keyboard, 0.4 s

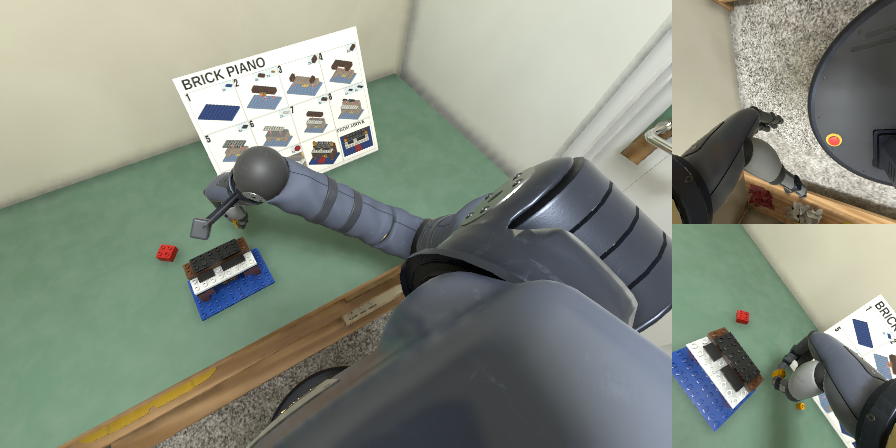R -195 514 332, -1 100 1, -81 -2 59, 4, tips 16 33 124, 16 59 125, 7 45 62, -10 43 56, -22 42 50. L -184 977 -269, 65 66 -38, 69 -72 -8, 96, tips 15 12 123, 21 -106 124, 4 -106 125, -13 -107 122, -28 -104 102. Base. Head -43 58. Camera 1437, 0 85 53, 100 0 0

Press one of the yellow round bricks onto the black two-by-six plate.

R> a64 r1 s61 q3 x4
